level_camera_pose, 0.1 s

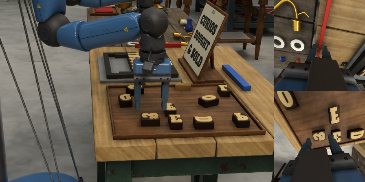R 47 475 1122, 0 100 0, 100 0 4, 60. L 47 512 1893, 0 100 0, 11 0 -99, 25. Base. Camera 536, 1 36 93, 100 -2 0
R512619531500600500600500504060 L512628723500600500511500401025 B500500500

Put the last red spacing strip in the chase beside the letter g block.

L512630723500600500511500401000
